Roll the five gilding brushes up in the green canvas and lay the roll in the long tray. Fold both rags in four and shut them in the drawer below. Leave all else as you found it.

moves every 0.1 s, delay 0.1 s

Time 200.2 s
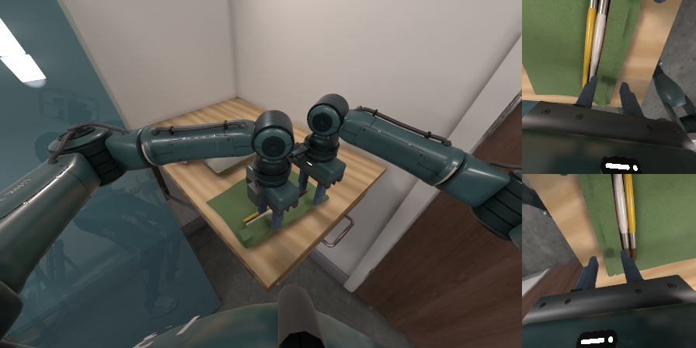C542 R533595339500600500442500582038e593554296 L507595321500600500558501418038e432550319 E508542

R500500500500500500497 L500500500500500500497
hold
R500500500500499500497 L500500500500500500497
hold
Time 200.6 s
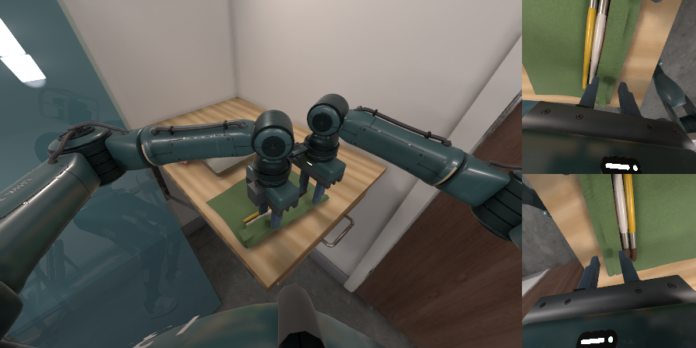C542 R533595339500600500442500582032e593554296 L507595321500600501558501418032e432550319 E508542

R500500500500500500497 L500500500500500500497
hold
R500500500500500500497 L500500500500500500497
hold
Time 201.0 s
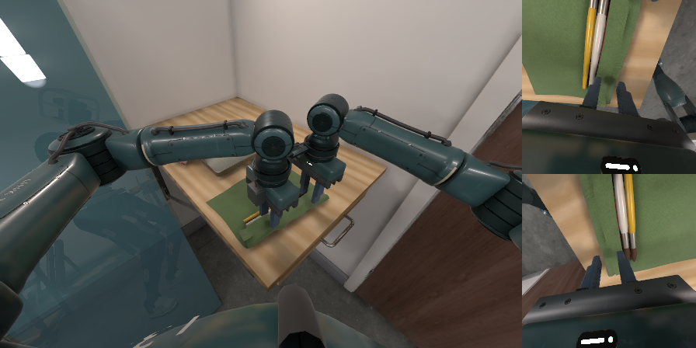C542 R533595339500600500442500581026e593554296 L507595321500600501558501418026e432550319 E508542

R500500500500500500497 L500500500500500500497
hold
R500500500500500500497 L500500500500500500497
hold
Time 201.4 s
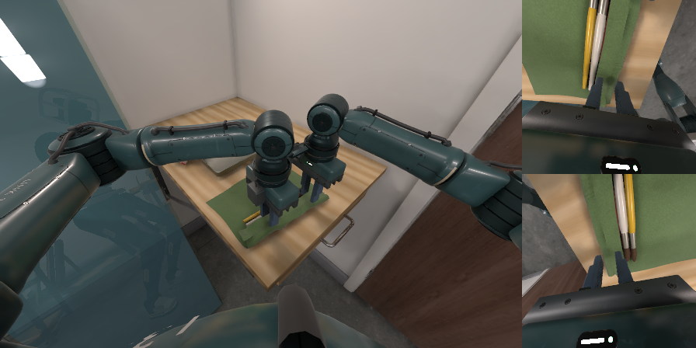C542 R533595339500600500442500581020e593554296 L507595321500600501558501418020e432550319 E508542

R500500500500500500497 L500500500500500500497
hold
R500500500500500500497 L500500500500500500497
hold
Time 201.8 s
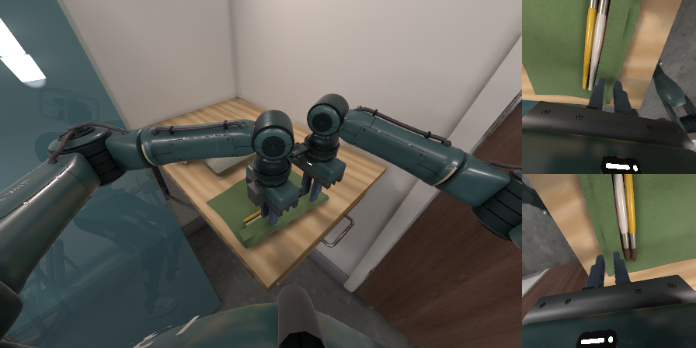C542 R533595339500600500442500581014e593554296 L507595321500600501558501418014e432550319 E508542

R500500500500500500497 L500500500500500500497
hold
R500500500500500500497 L500500500500500500497
hold
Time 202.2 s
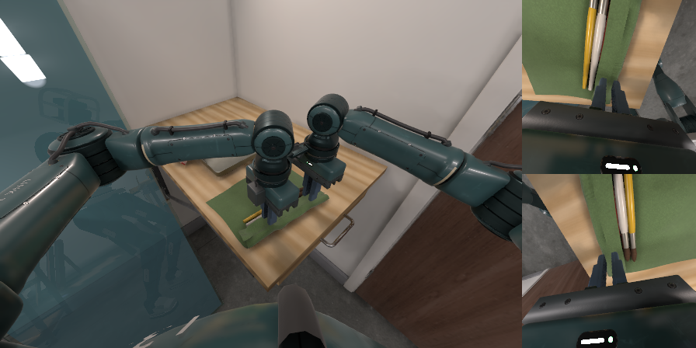C542 R533595339500600500442500581006e593554296 L507595321500600501558501418006e432550319 E508542

R500500500500500500497 L500500500500500500497
R500500500500500500494 L500500500500500500494
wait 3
R500502500 L501502500
R500505500 L501505499
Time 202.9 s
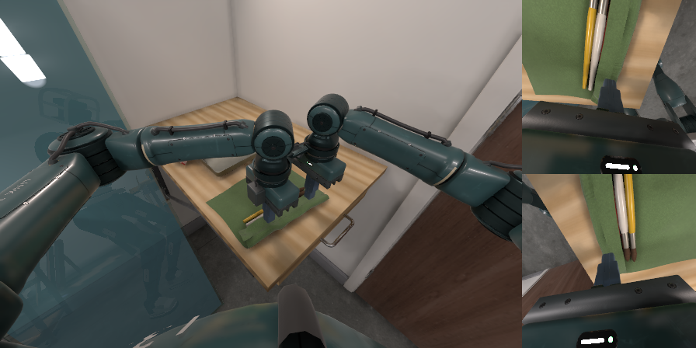C542 R533595339500600500442500581000e593554296 L507595321500600501558501418000e433550319 E508542

R500508500 L501509498499500500500
R500510500500501500500e501501499 L501510498
R501510500 L501509499
R501507500 L501506499
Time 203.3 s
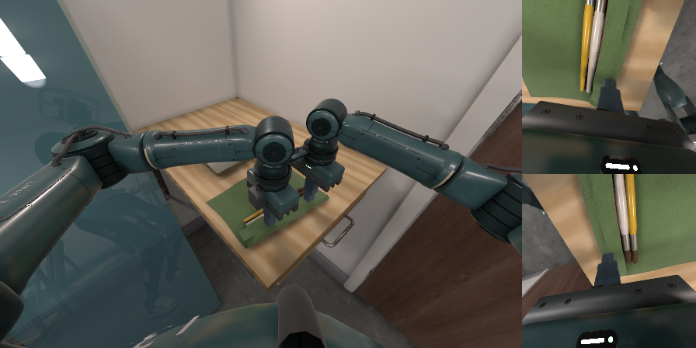C542 R533599339500600500442500582000e594555296 L507599321500600500558500418000e433552318 E508542

L501503500
L500501500
hold
hold
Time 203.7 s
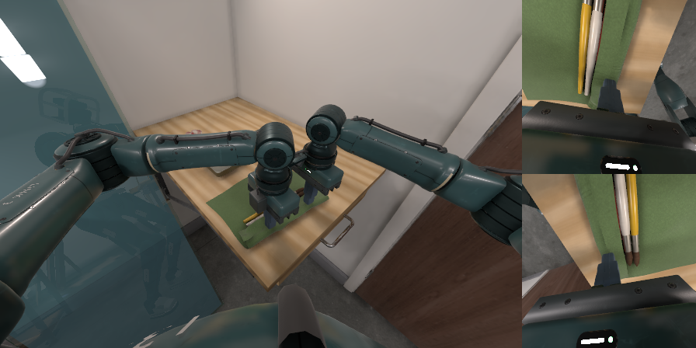C542 R533600339500600500443500582000e594556296 L507600321500600500558500418000e433553318 E508542

L500500500
R500501500
L500501500
R500502500500499499500 L500502500
hold
R500501500500500500500 L500501500
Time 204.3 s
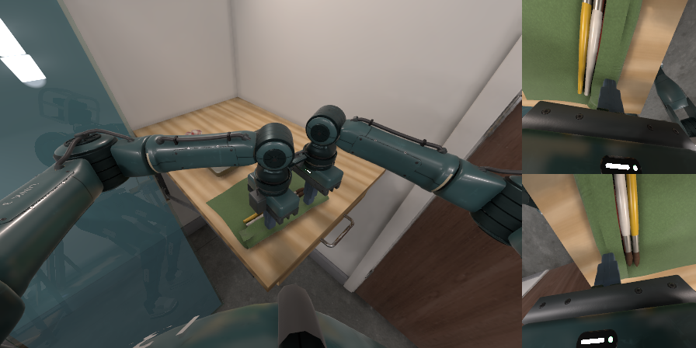C542 R533601339501600500442500581000e593556296 L507601321500600500558500418000e433553318 E508542

R500501500 L500501500
R500502500 L500502500
hold
R499502501 L500502501
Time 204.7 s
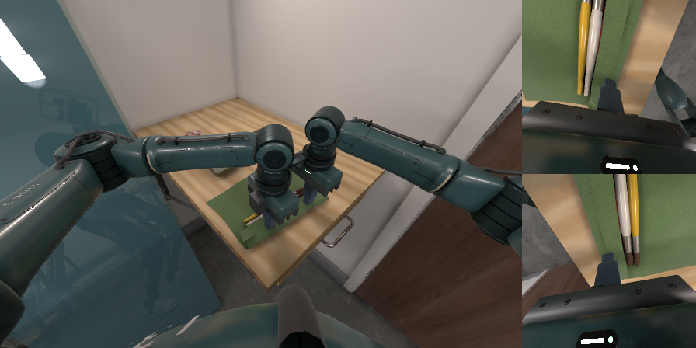C542 R533601339500600500442500582000e593556296 L507601321500600500558500418000e433553318 E508542

R498501502 L499501502
R497501504 L497501503
R496501505 L496501504
R495502506 L497501505
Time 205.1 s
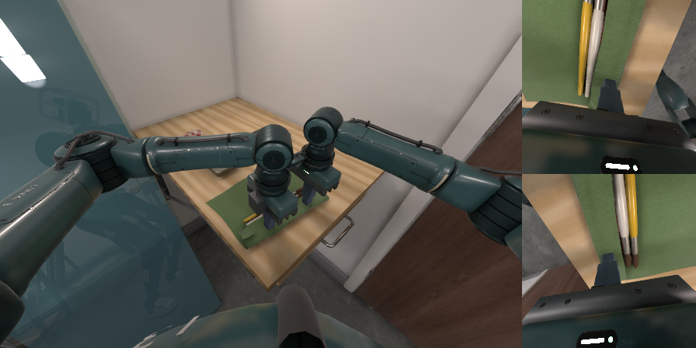C542 R532602340500600500442500582000e592556296 L507602322500600500558500418000e432553318 E508542

R495502506 L497501505
R495502506 L496501505
R495501506 L495502505
R495501506 L496502505
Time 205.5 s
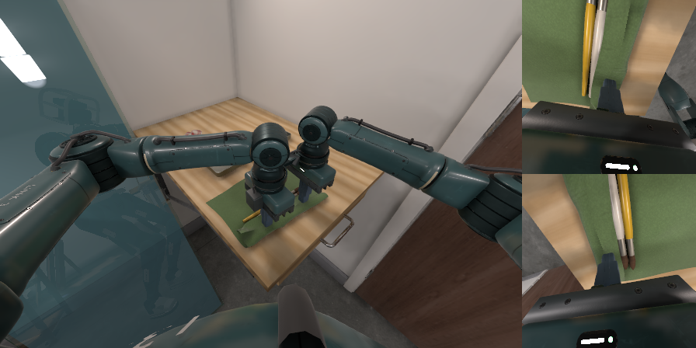C542 R530602342500600500442500582000e590556298 L505601323500600500558500418000e431553318 E508542

R495502506 L496501505
R495502506 L496501505
R495501507 L496501505
R495501507 L497501505
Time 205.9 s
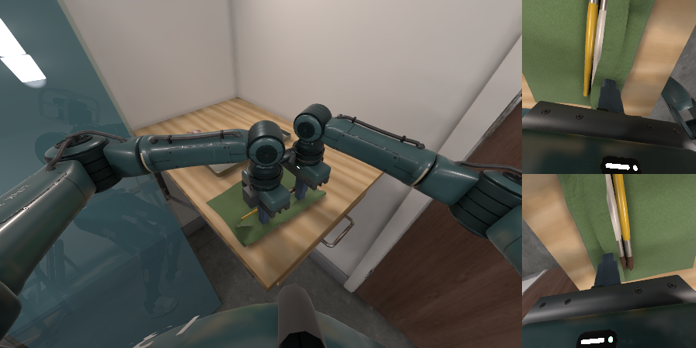C542 R528602344500600500442500582000e587556299 L504602325500600500558500418000e429553318 E508542

R495501506 L496501505
R495501506 L496501505
R495501506 L496501505
R495501506 L496501505
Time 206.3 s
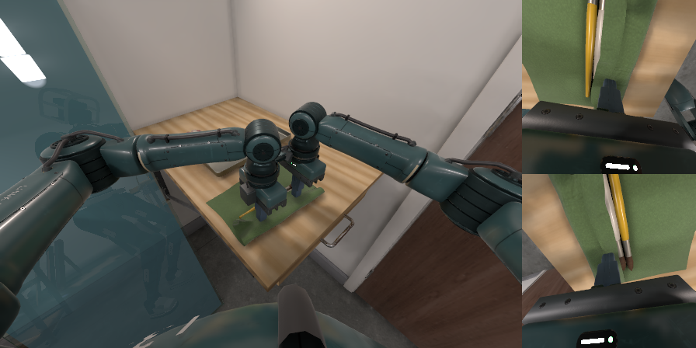C542 R526602347500600500442500581000e583555300 L502602327500600500558500418000e428553317 E508542

R495500506 L497501505
R496501505 L497501504
R497501504 L497502503
hold
